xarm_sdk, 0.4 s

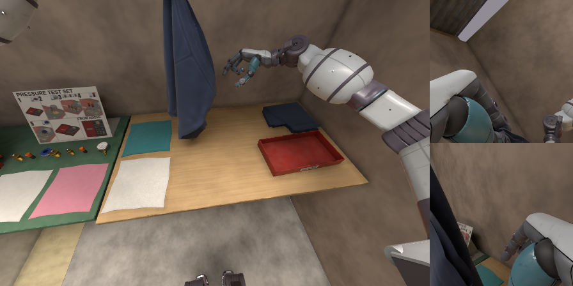R 768 -154 389, -23 71 -66, 80 53 28, 38, tips 21 18 153, 22 98 154, 9 54 93. L 708 29 688, 19 -69 -70, -18 68 -71, 0, tips 19 -45 154, 29 -62 155, 6 -61 155. Base. Camera 157 -9 695, 64 -7 -77, -12 -99 0
right.set_servo_cartesian([768.0, -154.4, 388.8, 157.1, -44.0, 139.6])
right.set_gripper_position(273)
right.move_thumb(21.4, 17.7, 153.4)
right.move_index(21.6, 98.2, 154.3)
right.move_middle(8.6, 54.3, 93.4)
left.set_servo_cartesian([708.4, 28.8, 687.6, -134.6, 0.5, -164.8])
left.set_gripper_position(0)
left.move_thumb(19.0, -44.9, 153.8)
left.move_index(29.2, -61.7, 154.6)
left.move_middle(6.5, -61.2, 154.7)
base.move(0.0, 0.0, 0.0)

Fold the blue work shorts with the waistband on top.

right.set_servo_cartesian([769.7, -153.9, 384.5, 162.1, -58.5, 142.2])
right.move_thumb(21.4, 17.9, 153.4)
right.move_index(21.5, 98.8, 154.3)
right.move_middle(8.6, 54.4, 93.7)
left.set_servo_cartesian([708.3, 29.2, 688.0, -134.5, 0.5, -164.8])
left.move_thumb(25.4, -78.5, 139.3)
left.move_index(28.5, -40.4, 144.2)
left.move_middle(6.9, -50.9, 149.0)
base.move(-0.1, -0.1, 0.0)
